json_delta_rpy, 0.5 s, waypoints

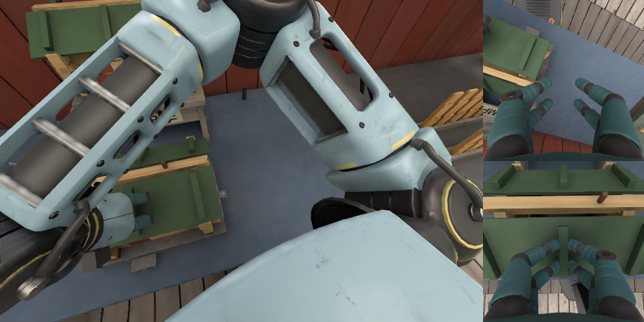R 329 53 1004, 44 -16 -88, -34 -94 0, 7, tips 19 -12 130, 19 11 130, -19 12 131, -19 -12 130. L 419 257 1110, 0 -1 -100, -3 100 -1, 33, tips 19 25 131, 19 -24 131, -19 -25 131, -19 24 131. Base. Camera 113 -40 1338, 47 -33 -81, -57 -82 0

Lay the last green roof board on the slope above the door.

{"right": {"position": {"x": 6.1, "y": -3.3, "z": -8.9}, "rotation": {"roll": -0.4, "pitch": 1.0, "yaw": -0.4}, "grip": 0.00, "thumb": {"thumb_x": 0.0, "thumb_y": 25.1, "thumb_z": -15.0}, "index": {"index_x": 0.0, "index_y": -39.9, "index_z": -31.0}, "middle": {"middle_x": 0.0, "middle_y": -40.0, "middle_z": -32.0}, "ring": {"ring_x": 0.0, "ring_y": 38.9, "ring_z": -29.9}}, "left": {"position": {"x": -0.2, "y": 0.2, "z": 0.0}, "thumb": {"thumb_x": 0.0, "thumb_y": -0.3, "thumb_z": -0.2}, "index": {"index_x": 0.0, "index_y": 0.4, "index_z": -0.1}, "middle": {"middle_x": 0.0, "middle_y": -0.1, "middle_z": -0.1}, "ring": {"ring_x": 0.0, "ring_y": -0.2, "ring_z": -0.4}}, "base": {"forward": 0.0, "left": 0.1, "turn_left": 0.0}}
